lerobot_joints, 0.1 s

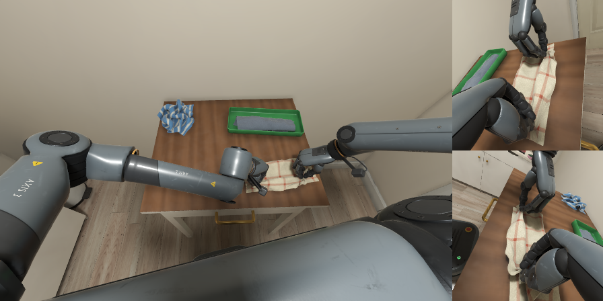R joints 29 106 -70 125 122 -27 -59, 340 -355 839, -14 -3 -99, 50 86 -10, 0, tips 17 42 122, 24 56 124, 6 56 124, -13 52 121. L joints 69 22 -99 109 35 -52 68, 351 -171 839, -14 7 -99, -57 81 14, 0, tips 17 -44 121, 24 -53 123, 6 -56 123, -13 -52 121. Torso joints 696. Base. Head -13 56. Camera 119 -16 1438, 54 -12 -83, -22 -98 0
{"right_j1.pos": 29.5, "right_j2.pos": 106.4, "right_j3.pos": -70.1, "right_j4.pos": 125.1, "right_j5.pos": 122.2, "right_j6.pos": -27.3, "right_j7.pos": -58.7, "right_grip.pos": 0, "right_thumb_x.pos": 17.3, "right_thumb_y.pos": 41.6, "right_thumb_z.pos": 122.0, "right_index_x.pos": 24.3, "right_index_y.pos": 56.5, "right_index_z.pos": 124.4, "right_middle_x.pos": 5.6, "right_middle_y.pos": 55.6, "right_middle_z.pos": 123.8, "right_ring_x.pos": -13.0, "right_ring_y.pos": 51.8, "right_ring_z.pos": 121.4, "left_j1.pos": 68.7, "left_j2.pos": 21.7, "left_j3.pos": -99.4, "left_j4.pos": 109.3, "left_j5.pos": 34.8, "left_j6.pos": -52.2, "left_j7.pos": 67.7, "left_grip.pos": 0, "left_thumb_x.pos": 16.8, "left_thumb_y.pos": -43.7, "left_thumb_z.pos": 120.7, "left_index_x.pos": 24.1, "left_index_y.pos": -53.1, "left_index_z.pos": 123.0, "left_middle_x.pos": 5.6, "left_middle_y.pos": -55.9, "left_middle_z.pos": 123.4, "left_ring_x.pos": -13.0, "left_ring_y.pos": -51.9, "left_ring_z.pos": 121.3, "t1.pos": 695.6, "forward.pos": 0.0, "left.pos": 0.0, "turn_left.pos": 0.0, "pan.pos": -12.8, "tilt.pos": 56.5}

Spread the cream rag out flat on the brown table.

{"right_j1.pos": 28.4, "right_j2.pos": 105.9, "right_j3.pos": -70.0, "right_j4.pos": 123.7, "right_j5.pos": 127.7, "right_j6.pos": -24.9, "right_j7.pos": -65.9, "right_grip.pos": 0, "right_thumb_x.pos": 18.5, "right_thumb_y.pos": 52.0, "right_thumb_z.pos": 117.9, "right_index_x.pos": 23.4, "right_index_y.pos": 49.0, "right_index_z.pos": 121.6, "right_middle_x.pos": 5.6, "right_middle_y.pos": 52.9, "right_middle_z.pos": 123.0, "right_ring_x.pos": -13.1, "right_ring_y.pos": 52.4, "right_ring_z.pos": 121.3, "left_j1.pos": 65.7, "left_j2.pos": 22.4, "left_j3.pos": -100.4, "left_j4.pos": 109.5, "left_j5.pos": 25.9, "left_j6.pos": -52.0, "left_j7.pos": 70.6, "left_grip.pos": 0, "left_thumb_x.pos": 18.2, "left_thumb_y.pos": -49.9, "left_thumb_z.pos": 118.0, "left_index_x.pos": 23.3, "left_index_y.pos": -48.6, "left_index_z.pos": 121.6, "left_middle_x.pos": 5.6, "left_middle_y.pos": -53.9, "left_middle_z.pos": 122.6, "left_ring_x.pos": -13.2, "left_ring_y.pos": -52.6, "left_ring_z.pos": 121.3, "t1.pos": 695.6, "forward.pos": 0.1, "left.pos": 0.0, "turn_left.pos": 0.0, "pan.pos": -12.8, "tilt.pos": 56.5}
